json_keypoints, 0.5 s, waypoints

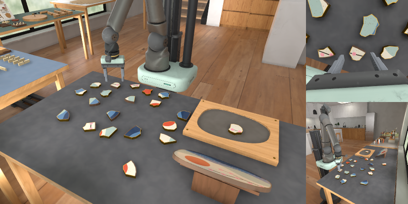R 338 -100 829, 0 0 -100, 50 -87 0, 72. Base. Camera 1115 514 1339, -74 -37 -56, -46 89 1
{"arm": {"points": [337.5, -100.5, 949.2, 314.7, -60.0, 829.3, 360.7, -140.0, 829.1]}, "base": [0.0, 0.0, 0.000]}

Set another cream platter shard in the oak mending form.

{"arm": {"points": [338.1, -102.2, 919.1, 315.5, -62.2, 799.1, 361.5, -142.2, 799.2]}, "base": [0.1, 0.0, 0.000]}
